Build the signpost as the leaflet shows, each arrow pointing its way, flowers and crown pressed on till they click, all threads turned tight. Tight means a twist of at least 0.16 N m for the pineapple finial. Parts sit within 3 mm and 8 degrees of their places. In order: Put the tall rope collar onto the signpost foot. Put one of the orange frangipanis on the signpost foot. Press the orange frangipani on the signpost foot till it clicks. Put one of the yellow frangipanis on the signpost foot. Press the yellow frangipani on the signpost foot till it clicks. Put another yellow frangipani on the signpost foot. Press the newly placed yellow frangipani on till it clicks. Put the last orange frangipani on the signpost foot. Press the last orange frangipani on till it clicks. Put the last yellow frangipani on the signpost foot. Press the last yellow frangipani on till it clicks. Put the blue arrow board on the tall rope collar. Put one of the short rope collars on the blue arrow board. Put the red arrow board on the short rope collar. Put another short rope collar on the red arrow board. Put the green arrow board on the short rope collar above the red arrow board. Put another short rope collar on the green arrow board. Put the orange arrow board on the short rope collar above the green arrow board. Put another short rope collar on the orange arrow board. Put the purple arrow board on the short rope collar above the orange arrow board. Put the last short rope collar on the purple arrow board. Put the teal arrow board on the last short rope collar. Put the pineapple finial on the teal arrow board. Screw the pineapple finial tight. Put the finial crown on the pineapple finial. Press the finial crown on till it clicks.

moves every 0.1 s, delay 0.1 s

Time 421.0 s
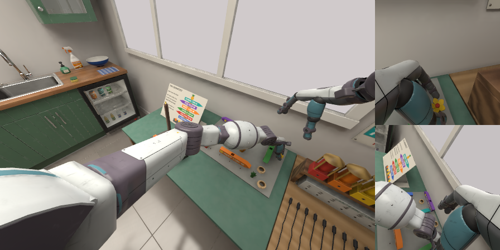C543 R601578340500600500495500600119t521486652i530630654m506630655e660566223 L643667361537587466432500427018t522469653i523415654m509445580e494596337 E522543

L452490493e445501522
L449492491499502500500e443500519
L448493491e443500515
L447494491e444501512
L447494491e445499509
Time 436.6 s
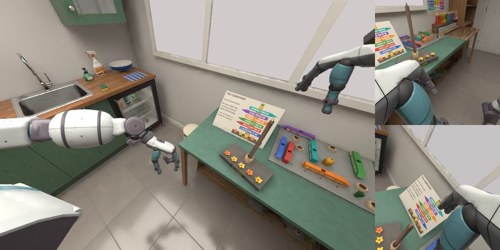C543 R600554349500600500507500600119t521486652i530630654m506630655e662555243 L471641322511587451403499476035t521480653i521404654m509445593e344560295 E514543

E363502
E358502
E367502
E389502
E421502
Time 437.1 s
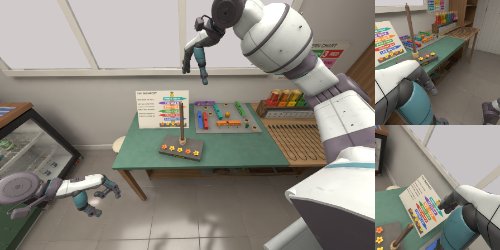C544 R487554386500600500435500576119t521486652i530630654m506630655e605555354 L414641276542587473447499415035t521480653i521404654m509445593e342560168 E470544

hold
hold
hold
hold
hold
hold
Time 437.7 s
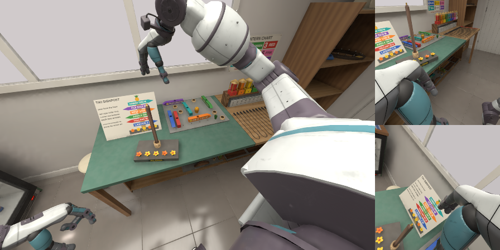C544 R464553383500600500425500566119t521486652i530630654m506630655e585555368 L408641263545587480461499408035t521480653i521404654m509445593e353560145 E461544

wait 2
Ri498500500m500484500
Ri495500500m500452488
Ri493500499m502431459
Ri494500499m503445442
Rm503474453
hold
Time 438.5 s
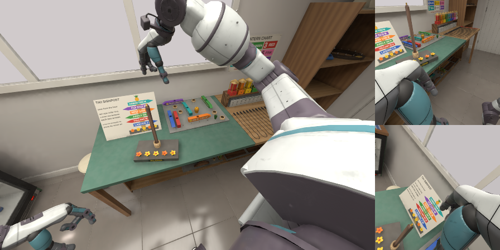C544 R464553383500600500425500566088t521486652i523629653m507560616e585555368 L408641263545587480461499408035t521480653i521404654m509445593e353560145 E461544

hold
hold
hold
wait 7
R500502507500503500500t500503501i500489502
R500505515499506501500t500506501i500486502
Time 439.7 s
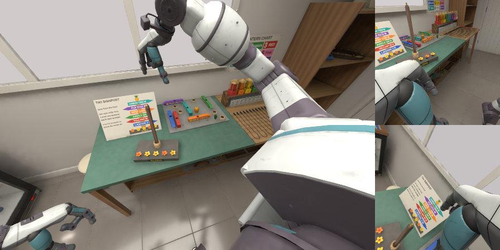C544 R464553383500600500425500566085t521486652i522629653m509555593e585555368 L408641263545587480461499408035t521480653i521404654m509445593e353560145 E461544

R501508526499510501500t500510501i500485501
R501511536499514502500t500511500i500488500
R501512542498517503500t500510500i500489500
R501513544498518503500t500510500i500490500
R501514544499518502500t500510500i500490500
